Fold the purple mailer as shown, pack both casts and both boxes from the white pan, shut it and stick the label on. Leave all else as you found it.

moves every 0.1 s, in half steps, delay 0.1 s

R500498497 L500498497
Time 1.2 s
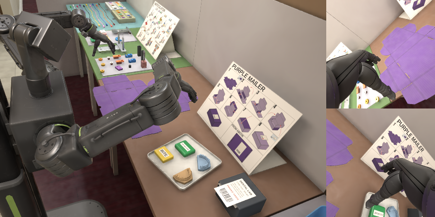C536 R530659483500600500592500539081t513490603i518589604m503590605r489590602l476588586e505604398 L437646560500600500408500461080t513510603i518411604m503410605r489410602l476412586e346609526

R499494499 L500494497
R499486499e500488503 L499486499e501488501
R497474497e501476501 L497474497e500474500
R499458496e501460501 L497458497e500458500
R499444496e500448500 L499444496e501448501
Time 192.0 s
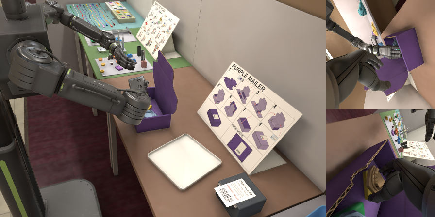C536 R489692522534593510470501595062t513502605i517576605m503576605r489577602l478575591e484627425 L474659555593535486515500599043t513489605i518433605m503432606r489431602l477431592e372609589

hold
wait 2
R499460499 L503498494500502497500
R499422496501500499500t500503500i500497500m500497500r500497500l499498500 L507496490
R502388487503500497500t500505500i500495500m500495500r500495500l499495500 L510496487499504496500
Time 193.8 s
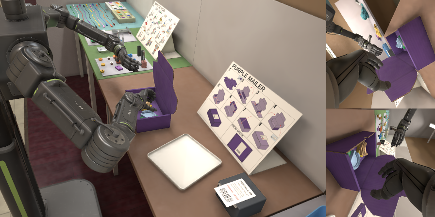C536 R502663477573557539462486592044t513512604i517568605m503568605r489568602l477570591e470620368 L481657549594525477523501597043t513489605i518433605m503432606r489431603l477431592e379614588

R535486418510460465500 L511496489
R535486418512460466500 L510496487500504494500
R536484420510460465500 L510496487500504494500
R538484418510460465500 L510496487499506493500
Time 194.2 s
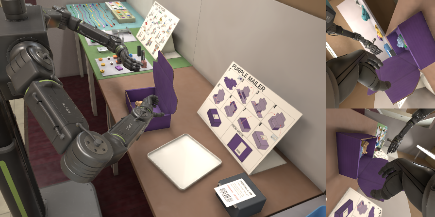C536 R508661465571540557441489580044t513511604i517568605m503568605r489568602l477570591e461618359 L483656548594522475526500597043t513489605i518433605m503432606r489431603l477431592e381615587

R539482420513460465500 L513496487499506493500
R539480420513460465500 L513496487499506493500
R538480427513464468500 L511496489
R526484447510474476500 L507498490499504496500
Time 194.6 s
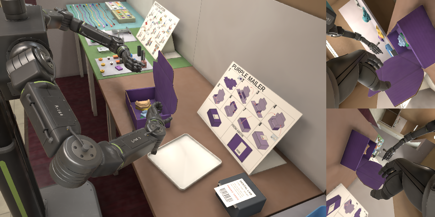C536 R514657454563523574424497565044t513511604i517568605m503568605r489568602l477570591e458617356 L485656546594519472529500596043t513489605i518433605m503432606r489431602l477431592e383616587

R514490469506484486500 L503498494
hold
hold
hold
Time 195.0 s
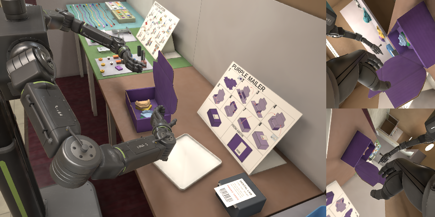C536 R516656450559518579420500560044t513511604i517568605m503568605r489568602l477570591e458617356 L485656545594517471530500595043t513489605i518433605m503432606r489431602l477431592e384617586

R497500500
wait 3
R497500503
hold
hold
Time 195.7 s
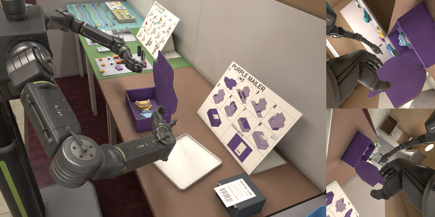C536 R516656450559518579420500560044t513511604i517568605m503568605r489568602l477570591e458617356 L485656545594517471530500595043t513489605i518433605m503432606r489431603l477431592e384617586

hold
hold
B501504500
B504516500
B506529500
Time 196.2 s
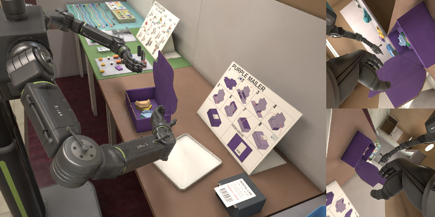C536 R516656451559518579420500560044t513511604i517568605m503568605r489568602l477570591e458617359 L485656545594518471530500595043t513489605i518433605m503432606r489431603l477431592e384617589

B508534500
B506528501
hold
hold
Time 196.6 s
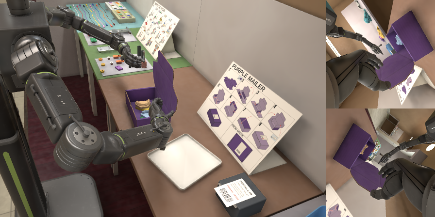C536 R513656466559518579420501560044t513511604i517568605m503568605r489568602l477570591e456617370 L483657561594517471530501595043t513489605i518433605m503432606r489431603l477431592e381617600

hold
hold
hold
hold
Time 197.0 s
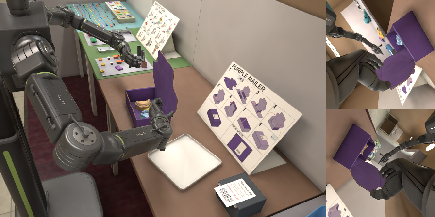C536 R514656462559517579420500560044t513511604i517568605m503568605r489568602l477570591e456617369 L483655557594518471530500595043t513489605i518433605m503432606r489431603l477431592e382617599

hold
hold
hold
R517504526t500503500i500497500m500497500r500497500l500495500 L530504488t500497500i500504500m500504500r500503500l500504500
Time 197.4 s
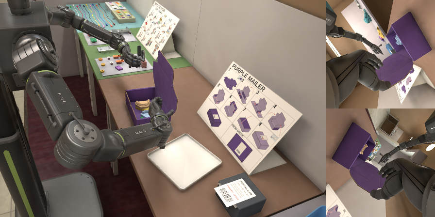C536 R514656464559518579420500560044t513511604i517568605m503568605r489568602l477570591e456617370 L483656558594517471530500595043t513489605i518433605m503432606r489431602l477431592e382617599

R535510558500502500500t500505500i500495500m500495500r500495500l500494500 L561512479i500502500m500501500r500506500l500505500
R551516584 L589518471501500501500t500490499i499505499m500503499
R556518588i500499500m500499500r500495500l500496500 L597520470t500496500i500504500m500504500l500503500
R539512568t500510499i500496500m500498500r500496500 L571512473t500496500i500505500m500505500r500504500l500503500
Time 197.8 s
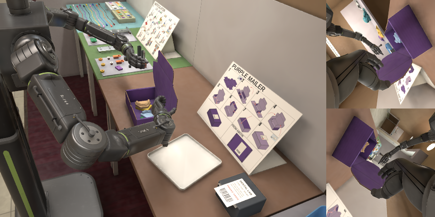C536 R519658472559518579420500560035t513516604i517564605m503563605r489564602l477565591e462624378 L492658555594518470530500595035t513483604i518436605m503435605r489437603l477435592e392621596

R517504540499502501500t500503500i500496500m500496500r500496500l500495500 L537504481t500497500i500504500m500505500r500506500l500505500
R497498517500504500500t500503500i500495500r500496500 L506500486500498500500t500501500i500505500m500505500
R486498503500506500500t500497500i500495500m500496500r500495500l500495500 L492498489500496500500t501496500i500502500m500501500r500505500l500505500
R482500498500508500500i500495500m500496500r500495500l500496500 L485498490500492500500t501493499i500502500
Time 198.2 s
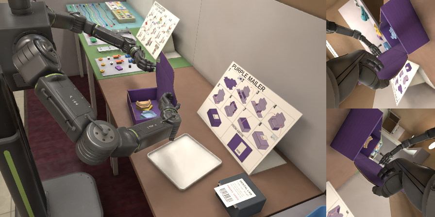C536 R522659479560518578421500561028t513519604i517559605m503560605r489559602l477560591e464626381 L499659553594518471530500596030t512484605i518442605m503441605r489442603l477440592e396622594

R479500496500510500500i500495500m500496500r500495500l500495500 L482500493500490500500t501490498i500503499m500501499
R477500494500512500500i500495500m500496500r500496500l500496500 L479500490500488500500t501491498m500502499r500503500l500503500
R476498495500512500500t500500501i500495500m500496500r500495500l500496500 L477500491500488500500t501493499
R476498495i500495500m500496500r500499500l500496500 L478498488i500501500
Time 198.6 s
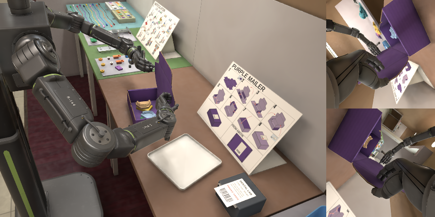C536 R520659478564518574424500565026t513516604i517553605m503555605r489554602l477554591e461626378 L496659552595518476524500597022t513478604i518445604m503442604r489445603l477443592e392622595

R477498497500506500500t500501500i500495500m500496500r500501500l500496500 L478498488500494500500m500501500
R476498498500508500500i500495500m500495500l500496500 L480498488500492500500t500496499i500502500m500502500r500501500l500502500
R473496504500514500500i500495500m500495500r500501500l500496500 L479498484500486500500t499503501i500499501m500500501r500503500
R467496512496522504500i500495500m500501500l500496500 L480498474500478506500t499500502i500502501m500503501r500506500l499505500
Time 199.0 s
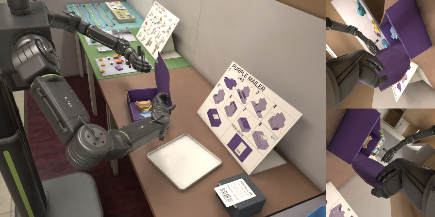C536 R517659477567518572427500569022t513515605i517548605m503551605r489554602l477550591e459625376 L494659550596519480520500598015t514473603i518446604m503444604r489447603l477445592e388622596

R462496521493532507500t500504500i500495500m500499500r500499500l500495500 L481496463501468510500i500503501m500504501r500506500
R460496528491538511500t501513498i500497498m500498499r500498499 L484496455500462514500t500497501i500505500m500505500r500506500l500505500
R463496534490540513500t501520496i500493496m500494498r500497499 L488496453501460516500t500494500i500506500m500506500r500506499l500505500
R469496534491542514500t501524494i499491495m500493497r500497499 L492496455498458516500t500493500i500506500m500506500l500505500
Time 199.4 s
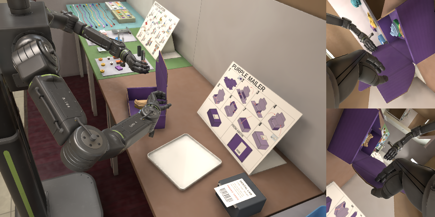C536 R512659480577524559439500580018t513517604i517544605m503551605r489553602l476545591e458625374 L491659545597524497504500600012t513473605i518449606m503448605r489454603l477451592e385623596

R473496535493542513500t501519495m501492497 L498496458498458516500t500494500i500506500m500505500l500505500
R478496532494542511500i499490496m501491497l500498500 L502498462497458514500t500494500i500506500m500506500
R480498531494540511500i499488495r500499500 L500498463498460513500i500505500m500506500r500501500
R473506518494530511500t500511497i500487495m500493497l500497500 L486506469498470513500t500495498m500502499
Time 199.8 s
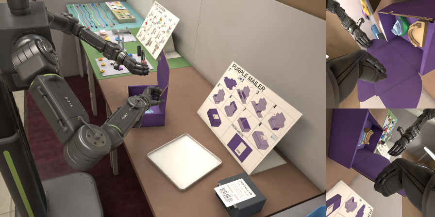C536 R508659485586531540458499591003t513528602i517542604m504546604r489550601l476543591e460627378 L491659539593531518481500598000t513466605i518455606m503454606r489457602l477456592e387627594

R463516505496518513500m500493497 L472514474497482511500t501488496i499507497m500503498
R455526494496508513500t501514496i502488495r500499500l501497500 L459524481497492511500t501485494i499509496m500503498
R453536490496504513500i502488495m500494498 L456534484496498513500t501488496i499508497m500503499
R456544487496502513500t504516495i501490496m500496499l501498499 L458540485496500513500t501496499i500504499m500501500
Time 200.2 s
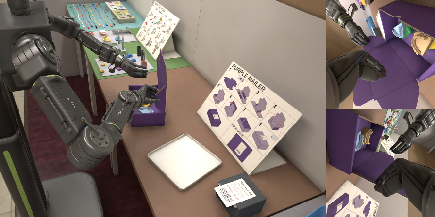C536 R503661486588537530468500595001t510527603i515538603m504542603r489549601l476542592e460629379 L487662536589538527471500596000t512462604i518457606m503457605r489458602l477456592e386629593

R462550487494502514500t507517495i501493497m500498500r500499500 L462546487496500513500
R468554487496500516500 L468548490497500511500t501497499i500504499
R475558488496500516500t510518494i499497498 L472552491497500511500t501498499m501500500
R480562491497500514500t511518494i499498499r500499500 L479554493498500513500i500503499
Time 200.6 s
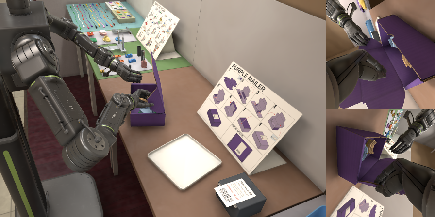C536 R497668484585543529468500595000t507526603i518535603m504540603r489548601l476543592e457631378 L481669534586544526471500596000t512463605i518456606m503457605r489458602l477456592e383632592

R485562493497500514500m500501500 L483554494496500513500
R489548494t512518494i499497498 L487540496t501496499
R490530496499500507500t511519494i499493497m500496500r500499500l504495498 Lm499501500
Rt503514495i499494497m500495499l501502500
